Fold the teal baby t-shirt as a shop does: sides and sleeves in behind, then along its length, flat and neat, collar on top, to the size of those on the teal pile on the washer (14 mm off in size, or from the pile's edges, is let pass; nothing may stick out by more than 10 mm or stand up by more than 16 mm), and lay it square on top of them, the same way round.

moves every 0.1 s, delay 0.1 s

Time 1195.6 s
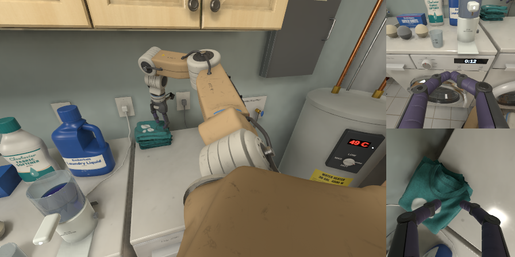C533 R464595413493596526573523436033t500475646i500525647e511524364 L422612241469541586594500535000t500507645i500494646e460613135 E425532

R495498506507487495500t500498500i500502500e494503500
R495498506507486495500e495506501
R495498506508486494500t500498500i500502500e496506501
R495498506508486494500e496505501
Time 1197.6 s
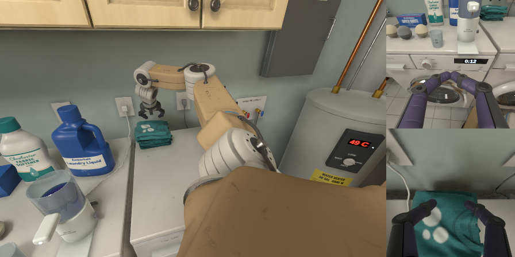C533 R451595431486578561598500522050t500466646i500533647e508533365 L422612241469541586594500535000t500507645i500493646e460613135 E425532

R502507500
R502509500500502501500
R502508500e499508501
R501507500500502501500
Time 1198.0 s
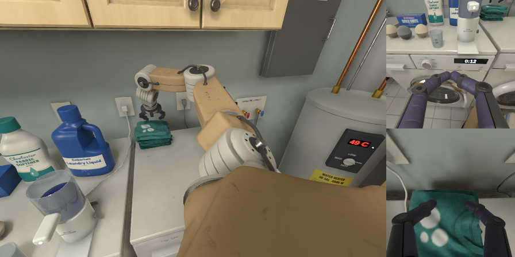C533 R451599431487578561598501520050t500466646i500533647e508535366 L422612241469541586594500535000t500507645i500493646e460613135 E425532

R502506500
R501505499500501501500
R501504498500501501500
R501504499
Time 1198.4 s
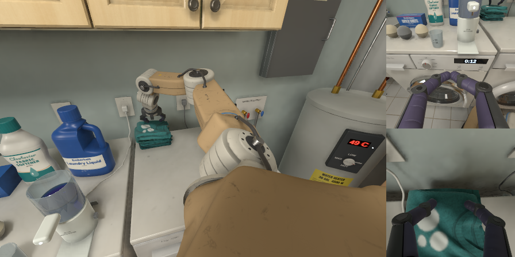C533 R451602431487578561598502518050t500466646i500533647e508536366 L422612241469541586594500535000t500507645i500493646e460613135 E425532

R501503499
R501502499
R501501498
R501501498
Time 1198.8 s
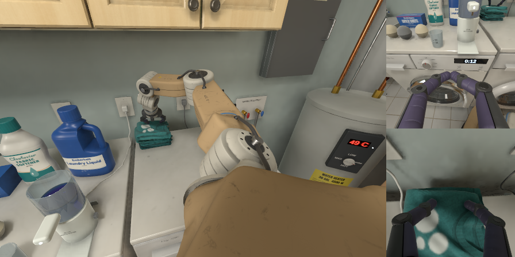C533 R451604431487578561598502517050t500466646i500533647e508537366 L422612241469541586594500535000t500507645i500493646e460613135 E425532

R501501498
hold
Li500504499
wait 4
R501497500
hold
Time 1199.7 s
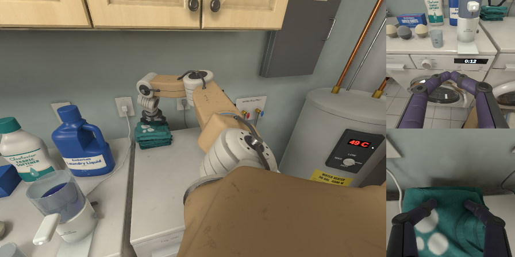C533 R451605431487578561598502517050t500466646i500533647e508538366 L422612241469541586594500535000t500507645i500493646e460613135 E425532

hold
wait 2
R500499499500499500500
R500499500
R501499501500499500500
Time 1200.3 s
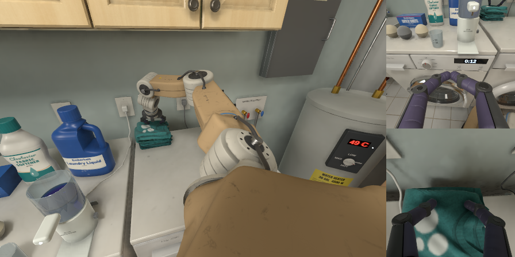C533 R451605432487578561598502518050t500466646i500533647e508538366 L422612241469541586594500535000t500507645i500493646e460613135 E425532

R501498501500498500500
R501498501500498500500
R501498501500498500500
R501498501
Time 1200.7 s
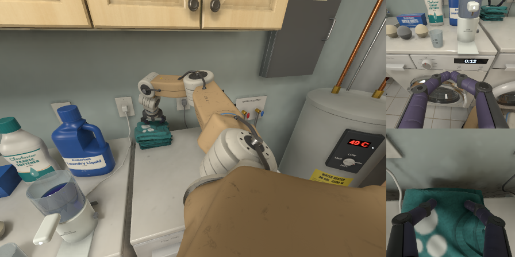C533 R451605433486578560598502520050t500466646i500533647e508538366 L422612241469541586594500535000t500507645i500493646e460613135 E425532

R501498501500499500500
R501498501500498500500
R501498501
R501498501501498500500
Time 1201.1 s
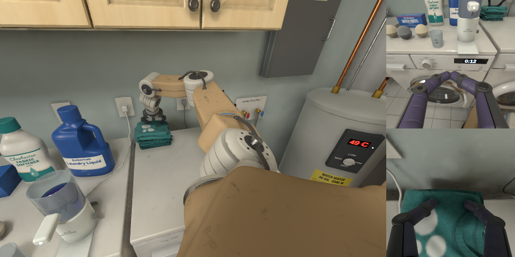C533 R451605434484579560597502523050t500466646i500533647e508538366 L422612241469541586594500535000t500507645i500493646e460613135 E425532

R501498501
R501498501500499500500
R501498500500499501500
hold
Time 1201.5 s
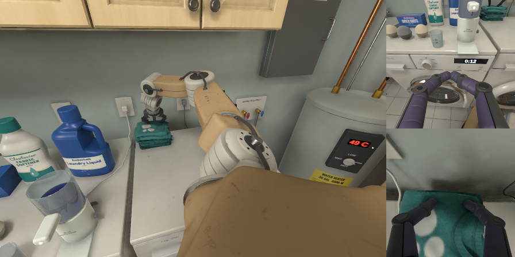C533 R451605435483578560597502524050t500466646i500533647e509538366 L422612241469541586594500535000t500507645i500493646e460613135 E425532

hold
hold
R500498498500500499500
R500499499
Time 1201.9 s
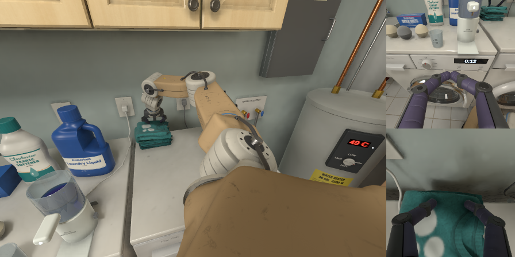C533 R451605435483578560597503525050t500466646i500533647e509538366 L422612241469541586594500535000t500507645i500493646e460613135 E425532

hold
R501499499
R501499499500499500500
hold
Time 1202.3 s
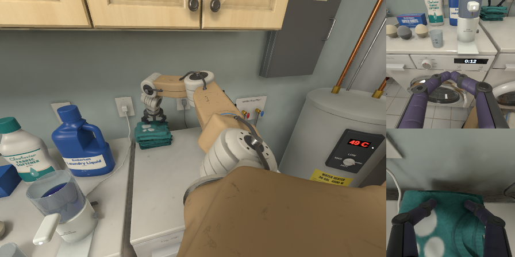C533 R451605435483578560597502525050t500466646i500533647e509538366 L422612241469541586594500535000t500507645i500493646e460613135 E425532

R501498500
R501498500
R501498501 Li500503498
R500498501
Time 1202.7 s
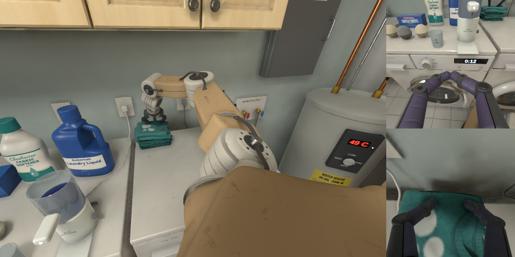C533 R451605436483579559597502526050t500466646i500533647e508538366 L422612241469541586594500535000t500507645i500493646e460613135 E425532

R500498501501499500500
R500498501 Li500503499
R501498502
R501498502
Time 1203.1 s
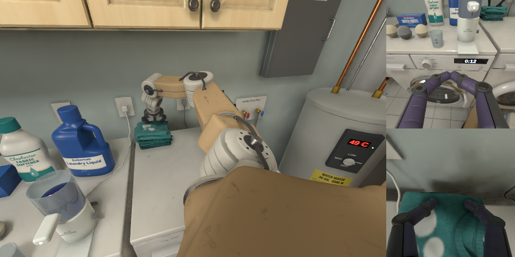C533 R450605437482578560596501527050t500466646i500533647e508539366 L422612241469541586594500535000t500507645i500493646e460613135 E425532

hold
hold
hold
R501495498
R501493499 Li500504499
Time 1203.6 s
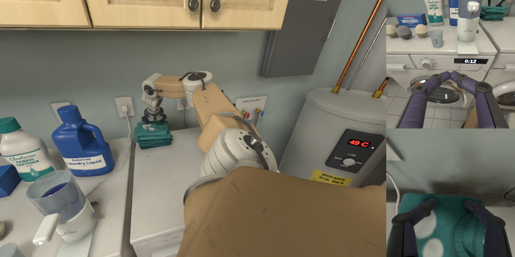C533 R451605437482578560596501527050t500466646i500533647e508538366 L422612241469541586594500535000t500507645i500493646e460613135 E425532

R501491499
R500491499
R500491498
R501491498
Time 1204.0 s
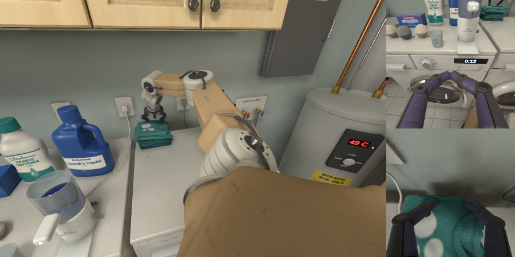C533 R450602437482578560596501527050t500466646i500533647e508537366 L422612241469541586594500535000t500507645i500493646e460613135 E425532

R501491500499500499500
R500491502
R498492504499501499500
R497492506498501499500
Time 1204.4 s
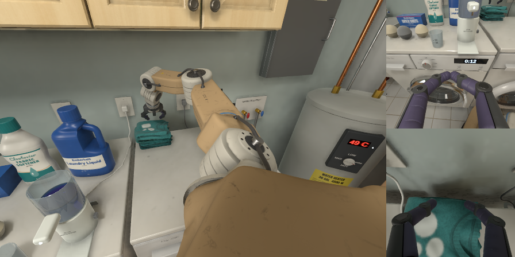C533 R450600438483579559596501527050t500466646i500533647e506536366 L422612241469541586594500535000t500507645i500493646e460613135 E425532

R497492508
R496492510499501499500
R496493512498501499500
R496493511
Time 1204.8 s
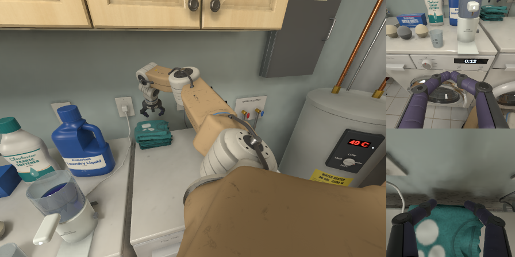C533 R448597443485581556597500525050t500466646i500533647e493536362 L422612241468541586594500535000t500507645i500493646e460613135 E425532

R497493506
R499494502
hold
hold
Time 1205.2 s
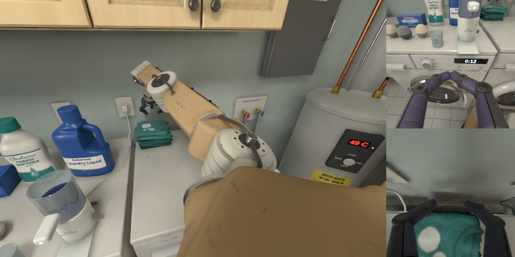C533 R447596446485582556597500525050t500466646i500533647e484538358 L423612241469541586594500535000t500507645i500493646e460613135 E425532

R507502493499501500500i500499500
R509499488500501501500t500504499i500494499
R509494487501500503500t500505500i500495500
R509493487500500503500t500503500i500496500
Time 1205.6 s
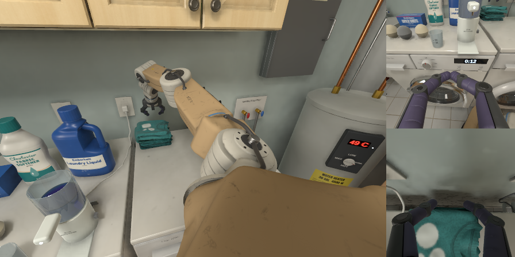C533 R450596443484581556597502524043t500469646i500529646e497535363 L423612241469541586594500534000t500507645i500493646e460613135 E425532

R508496488499500503500t500506499i500492498
R508498488t500504500i500495500
R509498488499500502500t500504501
R509498488499500503500t500503501i500497501
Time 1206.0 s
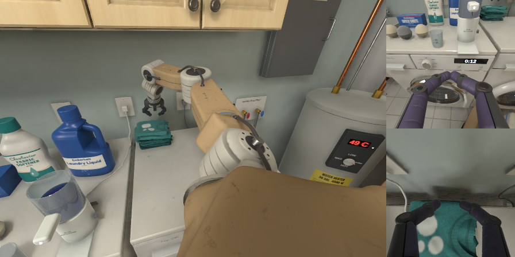C533 R452595438482581556597505524033t500474646i500524646e507535366 L422612241469541586594500535000t500507645i500493646e460613135 E425532

R509498488499500503500t500504500
R509498488499500502500t500503499i500496499
R508498488500500502500t500505500i500496500
R509498488500500503500t500503499i500496499
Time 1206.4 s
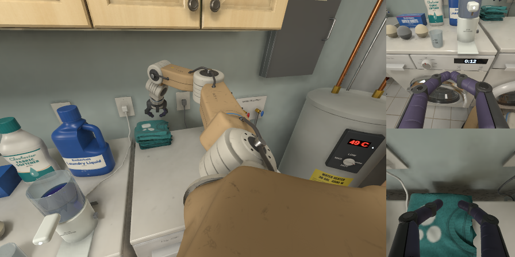C533 R455595434479581555597509524024t500479646i500520646e516537367 L422612241469541586594500535000t500507645i500493646e460613135 E425532

R509499488499500503500t500503501i500497501
R509499488499500503500t500502500i500497500
R508499488t500505499i500493498
R508499489499501502500t500505500i500496500
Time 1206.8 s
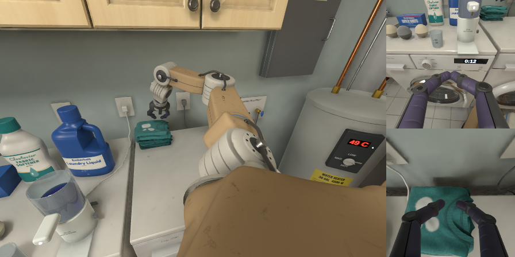C533 R458596430476580555596512524018t500482646i500516646e522539367 L422612241469541586594500535000t500507645i500493646e460613135 E425532

R508500489499501502500i500497501
R509501488499500503500t500503501i500498502
R509501488t500505500i500496500
R509501489500500502500t500505500i500495500
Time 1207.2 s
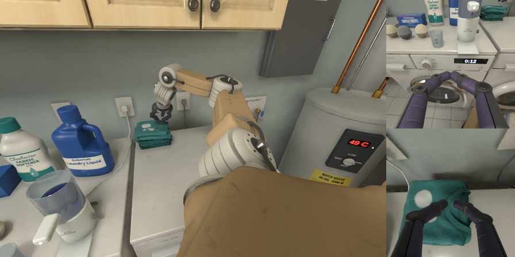C533 R461596425473580554596516523008t500487646i500512647e528542367 L422612241469541586594500535000t500507645i500493646e460613135 E425532

R509502488500501502500t500505500i500494500
R508502488499500503500t500505500i500495500
R508502489499500503500t500502499i500498499
R508502490t500505498i500492497
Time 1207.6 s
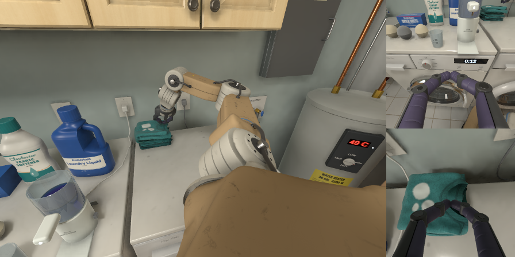C533 R465598420471579554595520523000t500493646i500507647e535547366 L422612241469541586594500535000t500507645i500493646e460613135 E425532

R506501492500500501500i500493497
Ri500494498
hold
hold
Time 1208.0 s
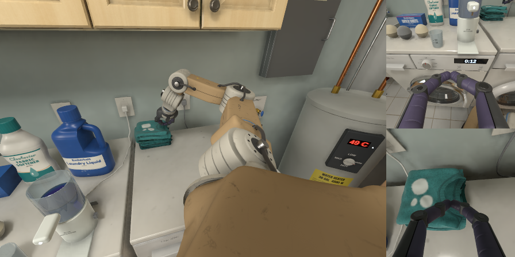C533 R466599419470579554595521523000t500494646i500507647e537548365 L422612241469541586594500535000t500507645i500493646e460613135 E425532

R499496499501500500500t500502499i500496498
R497495498503500500500t500494500i500504499
R496494497504501500500t500486500i500513500
R496494497504501499500t500484500i500516500
R496493498504500499500
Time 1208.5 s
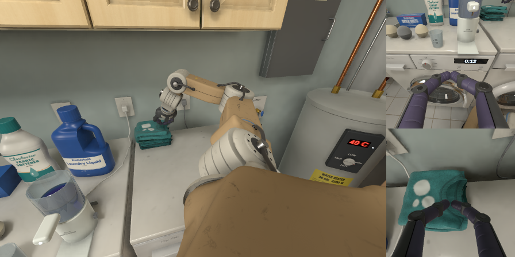C533 R465598419470577557595520523006t500488646i500511646e536548365 L422612241469541586594500535000t500507645i500493646e460613135 E425532

R496494498504500499500
R496494498504500500500
R497494498504500500500
R498495498503500500500
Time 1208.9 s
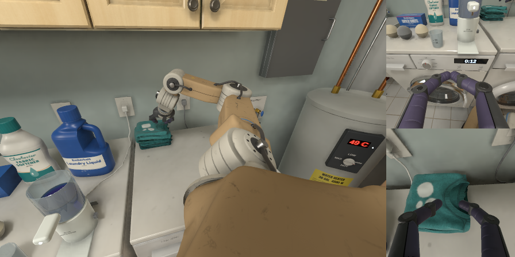C533 R463596418471574561596517524030t500476646i500523646e534547366 L422612241469541586594500535000t500507645i500493646e460613135 E425532

hold
hold
hold
B498504500
